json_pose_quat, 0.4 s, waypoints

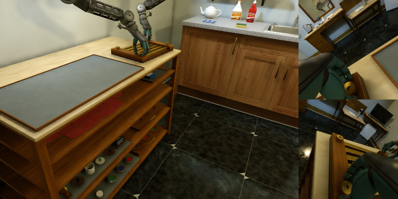R 267 -180 881, 1 0 -100, -98 21 -1, 38, tips 15 20 124, 24 73 125, 6 73 125, -10 40 66. L -18 81 880, -1 -1 -100, 89 45 -1, 38, tips 15 -20 124, 23 -74 125, 7 -73 125, -10 -40 66. Base. Camera -1090 826 1295, 68 -53 -50, -59 -80 5
{"right": {"position": [0.267, -0.180, 0.881], "rotation": [0.005, -0.627, 0.779, -0.005], "gripper": 0.038, "thumb": [0.015, 0.020, 0.124], "index": [0.024, 0.073, 0.125], "middle": [0.006, 0.073, 0.125], "ring": [-0.010, 0.040, 0.066]}, "left": {"position": [-0.018, 0.081, 0.880], "rotation": [0.002, -0.525, -0.851, 0.004], "gripper": 0.038, "thumb": [0.015, -0.020, 0.124], "index": [0.023, -0.074, 0.125], "middle": [0.007, -0.073, 0.125], "ring": [-0.010, -0.040, 0.066]}, "base": [0.000, 0.000, 0.000]}

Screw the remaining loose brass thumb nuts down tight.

{"right": {"gripper": 0.024, "thumb": [0.015, 0.028, 0.124], "index": [0.024, 0.065, 0.125], "middle": [0.006, 0.066, 0.125]}, "left": {"gripper": 0.024, "thumb": [0.015, -0.027, 0.124], "index": [0.023, -0.065, 0.125], "middle": [0.007, -0.065, 0.125], "ring": [-0.010, -0.041, 0.065]}}
